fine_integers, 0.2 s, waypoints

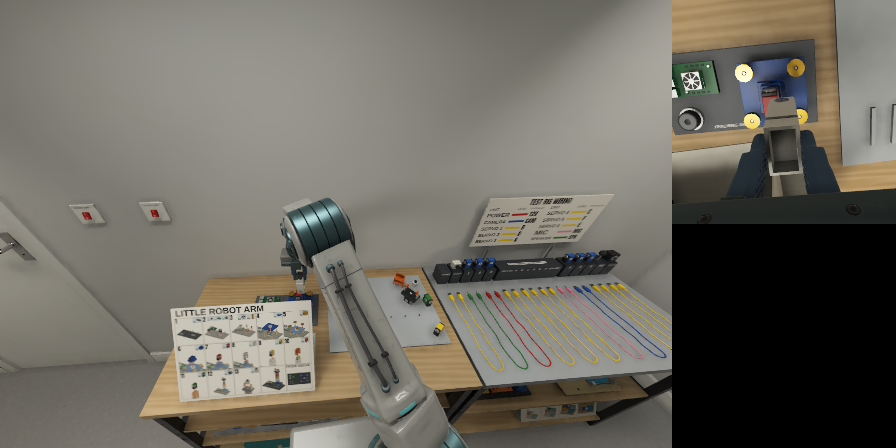R 601 201 218, -1 0 -100, -10 -99 0, 26. Base. Camera 11 139 858, 81 -10 -57, -12 -99 0
60110,20116,21835,31361,-1641,-200,2566,0,0,0

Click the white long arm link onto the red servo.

60656,21639,20657,31454,-1565,-196,0,2,1,-3
